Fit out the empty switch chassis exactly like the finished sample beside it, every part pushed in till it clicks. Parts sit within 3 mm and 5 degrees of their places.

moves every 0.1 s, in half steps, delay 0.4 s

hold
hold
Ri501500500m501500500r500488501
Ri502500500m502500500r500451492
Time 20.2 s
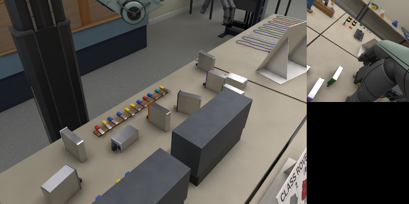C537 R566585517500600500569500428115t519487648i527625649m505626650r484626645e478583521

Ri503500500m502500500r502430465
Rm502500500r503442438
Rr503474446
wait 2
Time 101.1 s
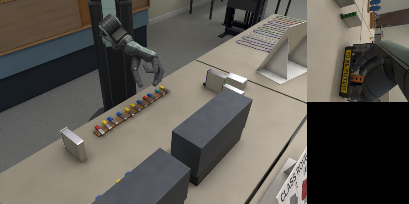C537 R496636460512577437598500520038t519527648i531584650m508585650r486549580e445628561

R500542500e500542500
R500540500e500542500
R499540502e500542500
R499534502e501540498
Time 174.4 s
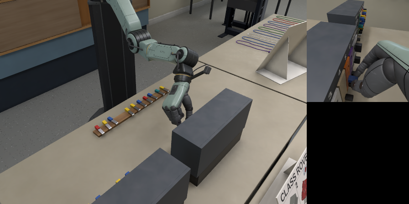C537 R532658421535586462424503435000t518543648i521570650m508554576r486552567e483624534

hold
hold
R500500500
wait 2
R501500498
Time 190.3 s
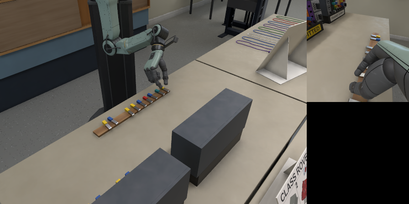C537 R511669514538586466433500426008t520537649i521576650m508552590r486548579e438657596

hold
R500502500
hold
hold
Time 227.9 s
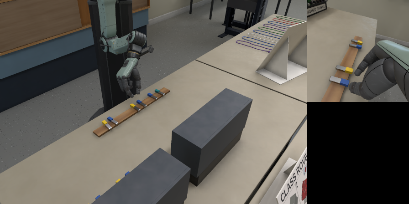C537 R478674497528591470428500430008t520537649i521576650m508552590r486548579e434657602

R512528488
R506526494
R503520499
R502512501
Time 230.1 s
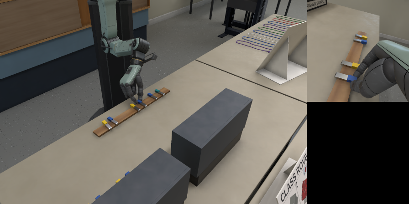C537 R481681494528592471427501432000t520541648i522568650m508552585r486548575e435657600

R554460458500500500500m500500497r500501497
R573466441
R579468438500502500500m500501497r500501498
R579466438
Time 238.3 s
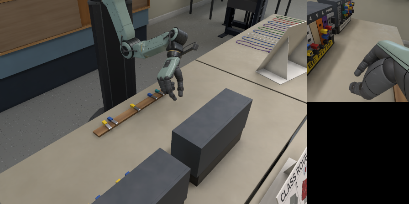C537 R526660477532588466428500430008t519537649i521575650m508552589r486548580e468650570

R450530587499496497500
R450530587
R453528581498498499500
R458524570499498497500
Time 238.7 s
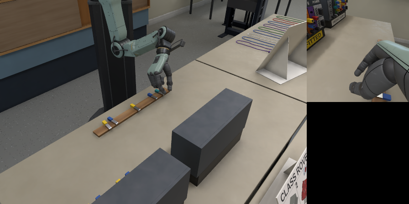C537 R514666496534588466430499429008t519537649i521575650m508552589r486548580e452656586

R470518550501498498500
R487508522
hold
R500502500
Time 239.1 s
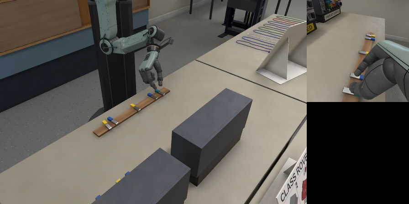C537 R504672514536586465431499428008t519537649i521575650m508552589r486548580e433657599

hold
hold
R506510494
R514520488500498500500
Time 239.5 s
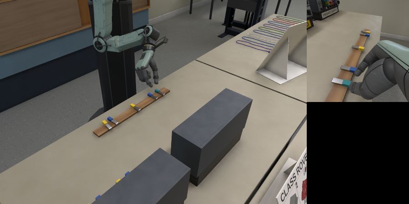C537 R500674520537586465432500427008t519537649i521575650m508552589r486548580e425656602

R514524488
R507526492
R505522496500500500500
R501518498
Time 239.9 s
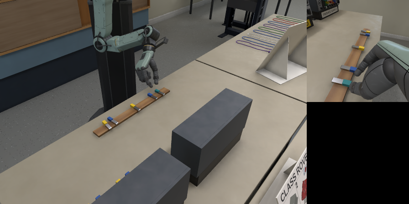C537 R500675520537586465432500427008t519537649i521575650m508552589r486548580e425656602

R501510498
hold
hold
Rt500503500i500495500
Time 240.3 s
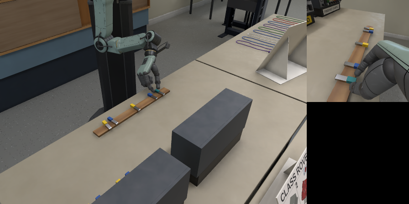C537 R502680518537586466432500427008t519537649i521575650m508552589r486548580e426656602

Rt500505500i501494500
Rt500505500i501493500
Rt500505500i501493499
Rt500502499
Rt501509497i502489496m500500498r500500498
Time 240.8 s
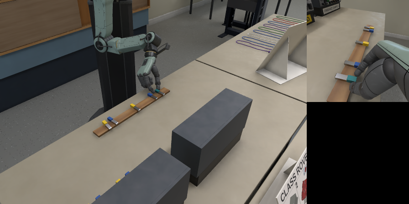C537 R502681518537586466432500427007t519537649i521575651m508552589r486548580e426656602

Rt502515495i503483494m500500496r500500496
Rt502518494i503482493
R502496501t502519494m500500496r500500496
R502486501t502518494i503482493m500500496r500500497
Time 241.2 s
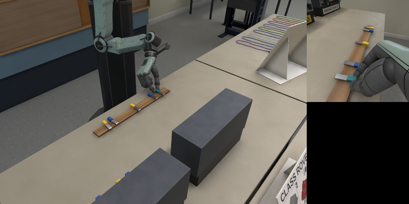C537 R502681518537586466432500427001t519541649i521570651m508552589r486548580e426656602

R503470495t502515495i503485495m500500496r500500497
R506454490t502510497i502490497m500500496r500501497
R519450469t501508498i501492498m500500496r500501497
R538458441499504502500m500500496r500501497
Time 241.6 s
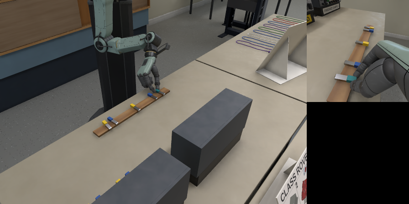C537 R503681518537586466432500427000t519542648i522568650m508552585r486548575e426656602

R553466420i501491497r500501497
R557468413500504500500t501509498i501490497m500501498
R555468414500504500500t502511497i502489496r500501498
R554466416500506500500t502514496i502487496m500501499r500502499
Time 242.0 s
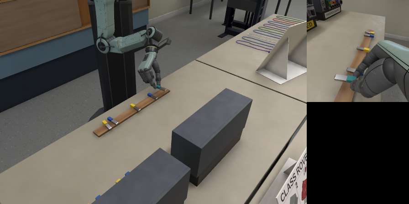C537 R505673515537586466432500426000t519542648i522569651m508553580r486549571e432657599

R554468416t502515495i502485495
R556468415498504499500t502517494i502484494
R555468414498504499500t502518494i503482493
R555468414498504499500
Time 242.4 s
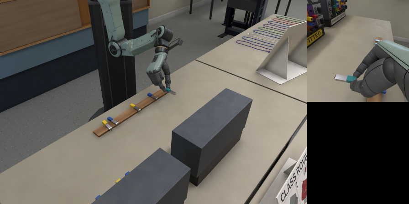C537 R516665497536587465430500429001t519541649i522569651m508553577r486551568e452656586

R554468416498504499500t503518494
R553470420498504499500
R548476433
R540486449498502499500
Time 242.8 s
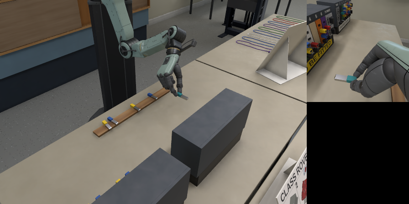C537 R529658478534587464428500431000t519542648i522569651m508554576r486552567e469650571

R532494466
R525498478
R516502489
R508502495t503515495i503485494
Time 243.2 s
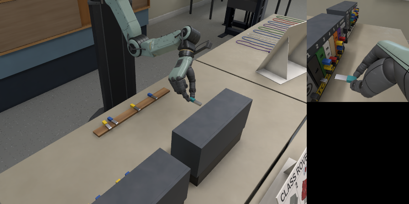C537 R540652460533587463426500433000t519542648i522569650m508554576r486552567e482640557

Rt502509498i502490497m500500499
Rt501508498i501492498
R499500502t501508498
Ri501491497
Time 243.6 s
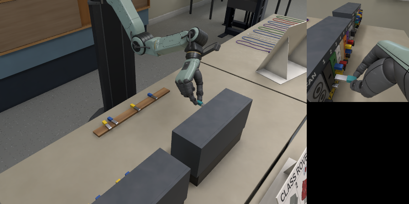C537 R545652454533586462425500433000t519542648i522569650m508554576r486552567e487635553

hold
R504500498499502497500
R508502495
R510502495499502497500
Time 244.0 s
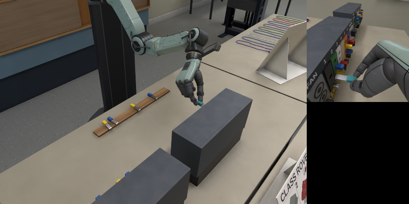C537 R546651454534586462425500433001t520541649i521569651m508554575r486552567e487635553

R508500495
R508498495499500497500
R506500494
R506500494
